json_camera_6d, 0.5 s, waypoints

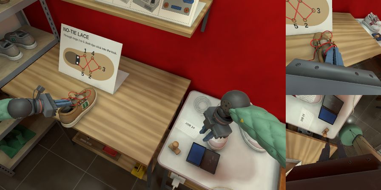R 247 161 803, -25 64 73, 21 77 -60, 24. L -367 38 984, 70 -8 71, 58 64 -50, 5. Base. Camera 928, -1 -62 -79
{"right": {"position": [0.247, 0.161, 0.803], "rotation": [0.945, -0.001, 0.328, 0.210, 0.769, -0.604], "gripper": 0.024}, "left": {"position": [-0.367, 0.038, 0.984], "rotation": [0.414, -0.765, -0.494, 0.584, 0.639, -0.500], "gripper": 0.005}, "base": [0.000, 0.000, 0.000]}

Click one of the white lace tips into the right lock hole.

{"right": {"position": [0.247, 0.161, 0.803], "rotation": [0.945, -0.001, 0.328, 0.210, 0.769, -0.604], "gripper": 0.024}, "left": {"position": [-0.365, 0.042, 0.990], "rotation": [0.419, -0.767, -0.486, 0.583, 0.638, -0.504], "gripper": 0.000}, "base": [0.000, 0.000, 0.001]}
